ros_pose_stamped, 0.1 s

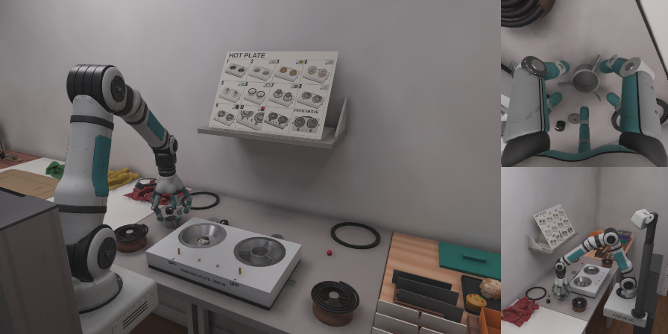R 525 132 54, 0 0 -100, 99 -11 0, 84, tips 0 -49 146, 47 -16 146, 29 40 146, -30 41 146, -47 -16 146. Base. Camera -315 -622 609, 84 43 -33, 45 -89 -1
pose: {position: {x: 0.5252, y: 0.1323, z: 0.0536}, orientation: {x: 0.744, y: 0.668, z: -0.001, w: 0.003}}
gripper: {position: 0.0835}
thumb: {thumb_x: 0.0000, thumb_y: -0.0494, thumb_z: 0.1462}
index: {index_x: 0.0474, index_y: -0.0155, index_z: 0.1462}
middle: {middle_x: 0.0289, middle_y: 0.0404, middle_z: 0.1464}
ring: {ring_x: -0.0295, ring_y: 0.0406, ring_z: 0.1462}
little: {little_x: -0.0470, little_y: -0.0155, little_z: 0.1464}
base: {forward: 0.0000, left: 0.0000, turn_left: 0.000}

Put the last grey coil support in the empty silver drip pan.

pose: {position: {x: 0.5253, y: 0.1328, z: 0.0500}, orientation: {x: 0.744, y: 0.668, z: 0.000, w: 0.002}}
gripper: {position: 0.0822}
thumb: {thumb_x: 0.0000, thumb_y: -0.0487, thumb_z: 0.1462}
index: {index_x: 0.0468, index_y: -0.0154, index_z: 0.1461}
middle: {middle_x: 0.0279, middle_y: 0.0390, middle_z: 0.1464}
ring: {ring_x: -0.0284, ring_y: 0.0395, ring_z: 0.1461}
little: {little_x: -0.0456, little_y: -0.0151, little_z: 0.1464}
base: {forward: 0.0000, left: -0.0001, turn_left: 0.000}
